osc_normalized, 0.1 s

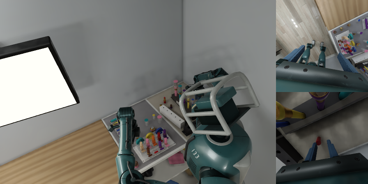R 77 -748 65, 1 0 -100, 41 -91 0, 33. L 415 -38 385, 0 0 -100, 0 -100 0, 110. Base. Camera 156 614 1253, 22 -75 -62, -98 -18 -13

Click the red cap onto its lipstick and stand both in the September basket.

[-0.014, 0.020, -0.013, 0.000, 0.000, 0.000, 0.39, 0.000, 0.000, 0.000, 0.000, 0.000, 0.000, -1.00, 0.000, 0.000, 0.000]
